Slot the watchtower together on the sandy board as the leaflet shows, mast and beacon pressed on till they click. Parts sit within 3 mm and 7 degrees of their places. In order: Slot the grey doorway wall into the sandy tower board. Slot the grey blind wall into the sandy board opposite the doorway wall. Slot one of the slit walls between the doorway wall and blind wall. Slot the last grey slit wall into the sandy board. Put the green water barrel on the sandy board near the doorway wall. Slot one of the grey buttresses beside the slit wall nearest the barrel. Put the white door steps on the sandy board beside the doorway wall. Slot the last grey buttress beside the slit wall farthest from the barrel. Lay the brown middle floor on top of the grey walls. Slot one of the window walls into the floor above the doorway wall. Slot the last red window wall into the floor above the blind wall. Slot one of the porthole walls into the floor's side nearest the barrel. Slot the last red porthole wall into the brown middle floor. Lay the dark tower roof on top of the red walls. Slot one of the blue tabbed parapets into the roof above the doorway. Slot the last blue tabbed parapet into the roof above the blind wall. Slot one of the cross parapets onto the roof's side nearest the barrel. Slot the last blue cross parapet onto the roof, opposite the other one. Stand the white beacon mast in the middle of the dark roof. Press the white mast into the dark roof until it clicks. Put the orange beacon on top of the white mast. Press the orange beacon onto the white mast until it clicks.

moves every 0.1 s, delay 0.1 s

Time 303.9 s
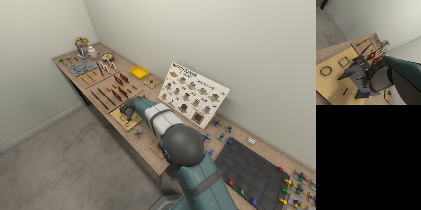C550 R458662378512596525428491569000t515540623i524552625m506552625e513571280 E552550

R500503500
R500503500
R501503500
R501503500
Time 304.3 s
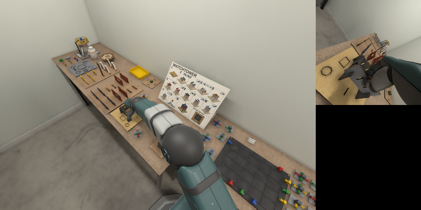C550 R458662378511596525428491569000t515540623i524552625m506552625e513572280 E552550

R500503500
R499502500
hold
R500502500500500500500
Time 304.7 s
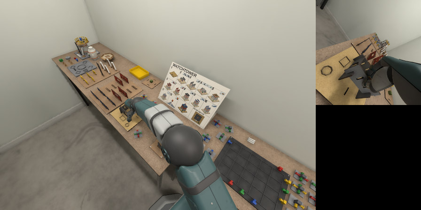C550 R458663378511596525428491569000t515540623i523552625m506552625e513572280 E552550

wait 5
Rt507540475i493474485m498479487
hold
hold
hold
R500502500
R500503500
hold
R500504500
hold
hold
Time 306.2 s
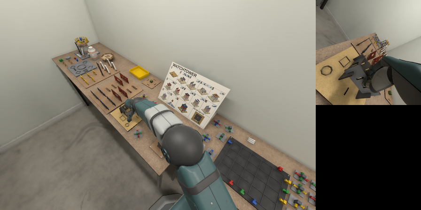C550 R458663378511596525428490569000t515540623i524552625m506552625e513572280 E552550

R500503500
hold
hold
hold
R500505499502499500500
